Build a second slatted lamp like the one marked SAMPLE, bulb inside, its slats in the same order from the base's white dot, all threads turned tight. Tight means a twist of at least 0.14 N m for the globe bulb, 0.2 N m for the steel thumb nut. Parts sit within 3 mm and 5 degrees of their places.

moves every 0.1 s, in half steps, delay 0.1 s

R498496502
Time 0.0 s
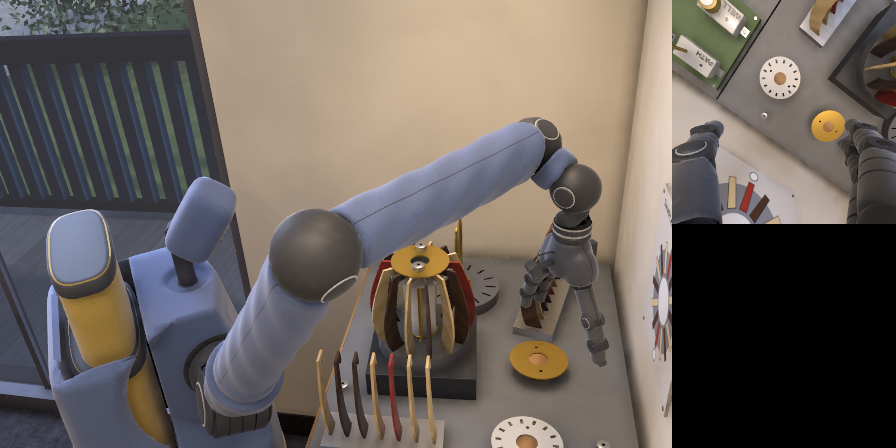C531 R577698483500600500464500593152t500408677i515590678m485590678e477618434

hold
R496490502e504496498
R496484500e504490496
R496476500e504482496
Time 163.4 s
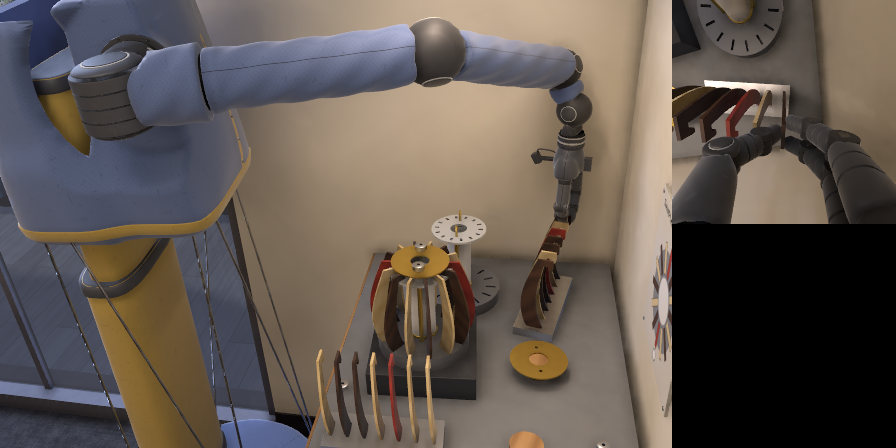C531 R613718605497600495545506589000t500488676i515509678m485510677e529592552

R498480501t500528484
R499466498
R497462499
R496468501
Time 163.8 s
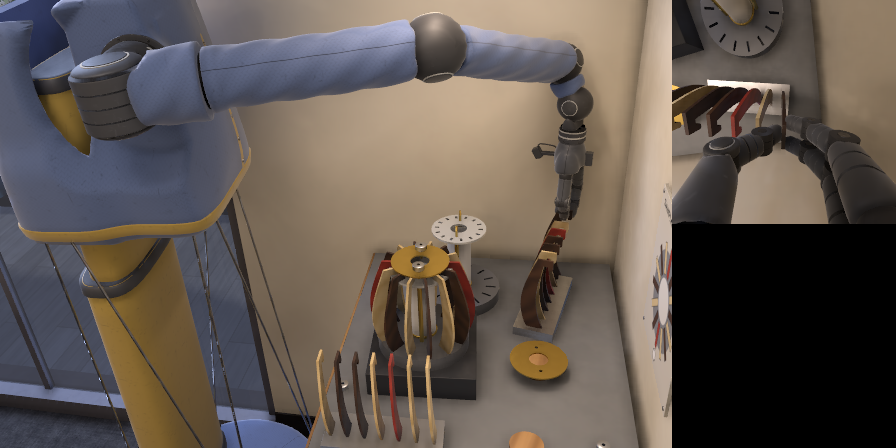C531 R613713605497600495545506589000t500488676i515509678m485510677e529590551

R499480503
hold
hold
hold
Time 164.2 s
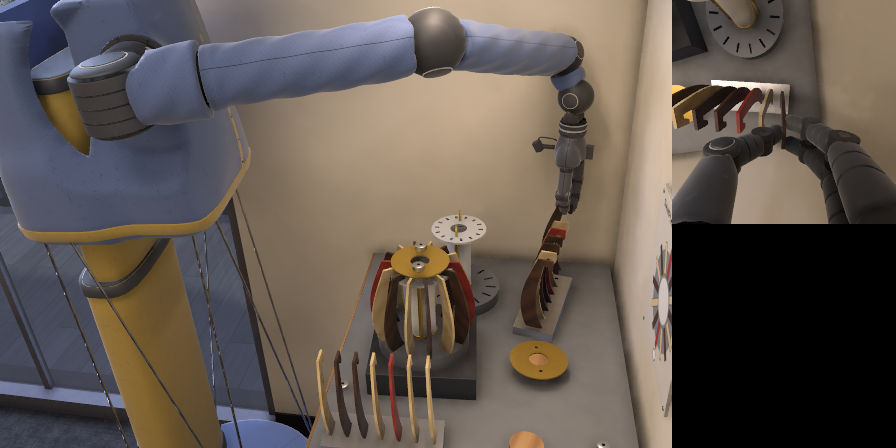C531 R614710605497600495545506589000t500488676i515509678m485510677e529588551

R477488514
R453478529500498500500
R425468539499488498500e500460470
R404466534500474500500e499450454
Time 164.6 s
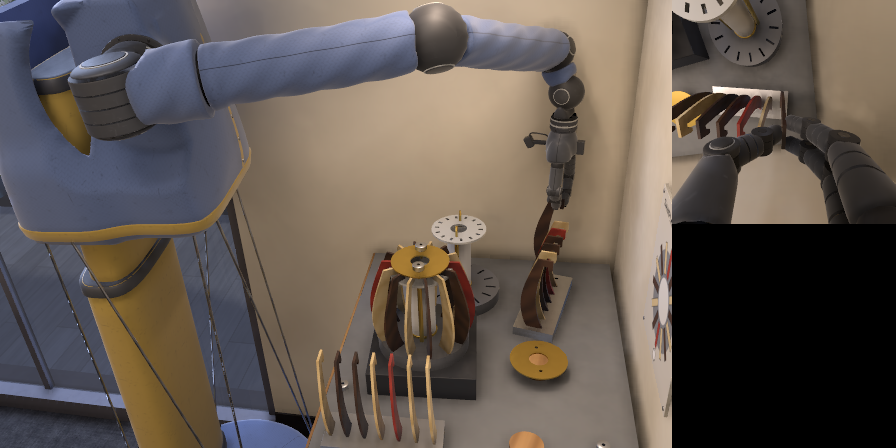C531 R608708610498600495544506590000t500488676i515509678m485510677e529585548

R398472500503448501500e497446425
R405486459504426501500e494446405
R412494431507412502500e488444394
R411498423508404504500
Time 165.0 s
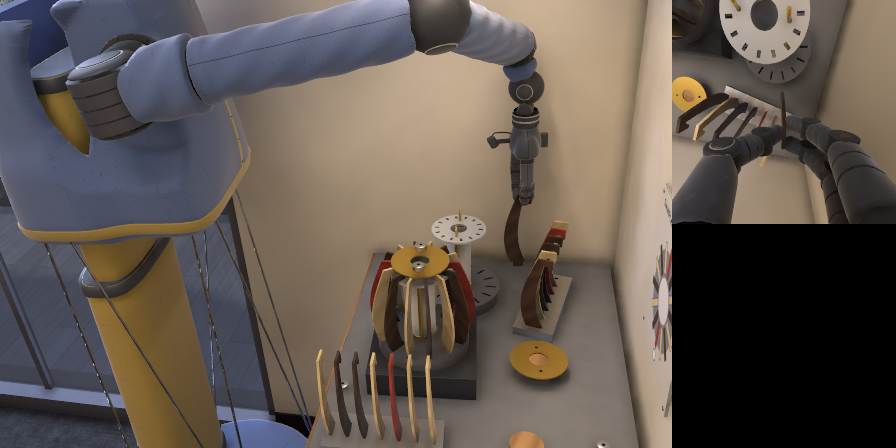C531 R587703607501600496503504600000t500489676i515509678m485510677e528572532

R413500421506402504500
R411500421506400504500e476450413
R412498425505400507500e473448425
R414498424503402508500e472452433
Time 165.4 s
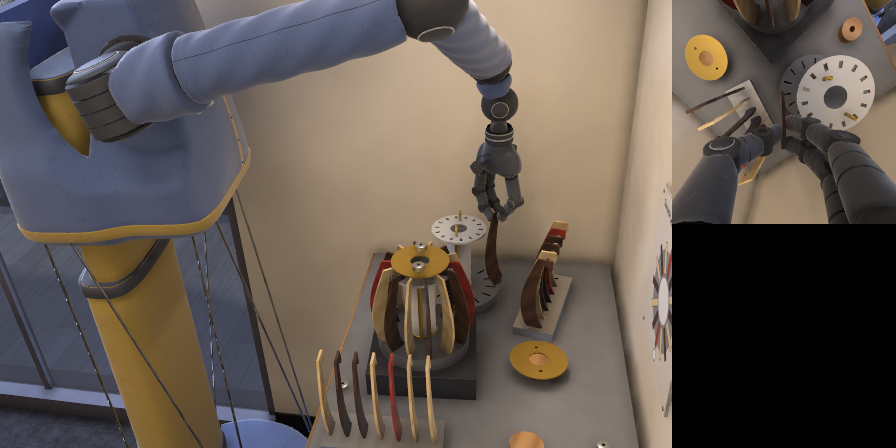C531 R568703590500600501435499576000t500489676i515509678m485510677e523559511

R418500429503406508500e475474437
R424500440503412508500e480492437
R443502478500432506500e493500475
R463504522499456504500e507504521
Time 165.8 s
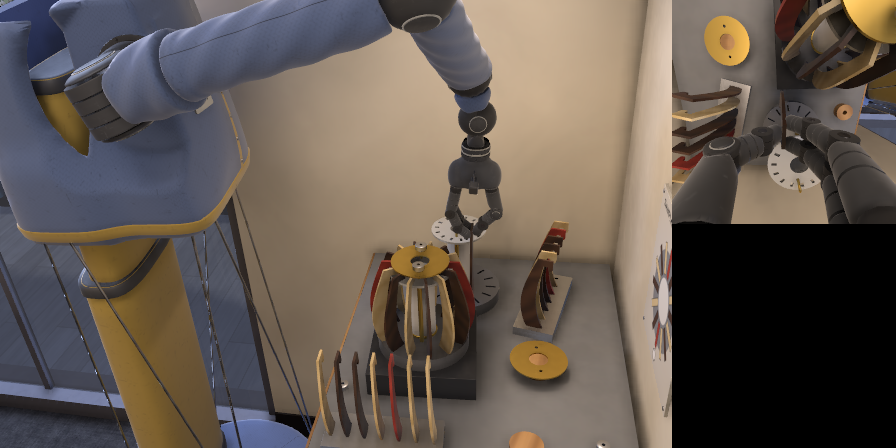C531 R551703576496600502402495520000t500489676i515509678m485510677e518551496

R483510553499478503500e517510547
R495514557e519520546
R499524540e516526535
R500528517500500500500
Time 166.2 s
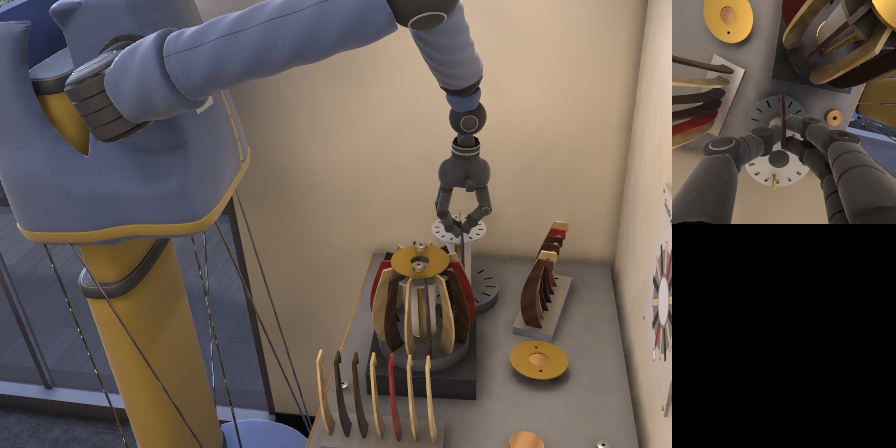C531 R548706586494600501400494505000t500489676i515509678m485510677e520553503

R497520503
R497508499
hold
hold
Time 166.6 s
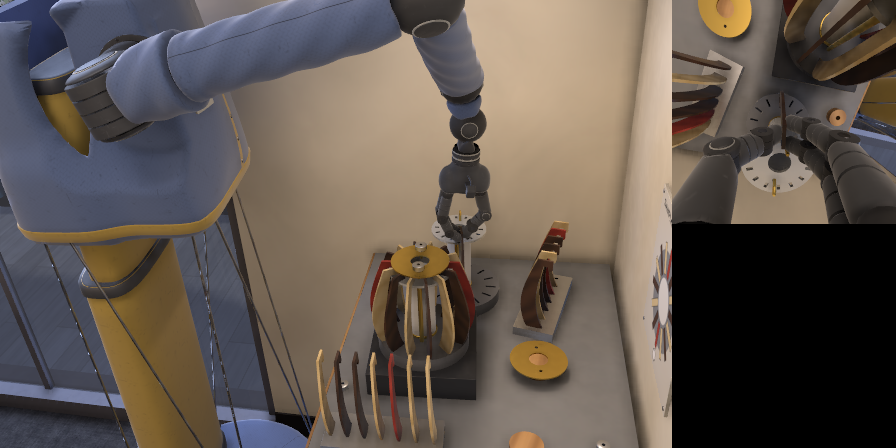C531 R548710586494600501400494505000t500489676i515509678m485510677e521556505

hold
hold
hold
R499496504
hold
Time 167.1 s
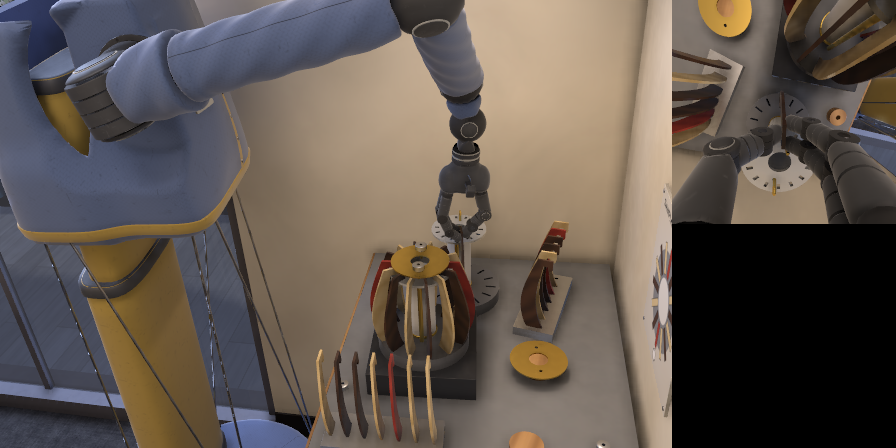C531 R548710586494600501400494505000t500489676i515509678m485510677e522556506

hold
hold
R499500503
R498504501
R500508500
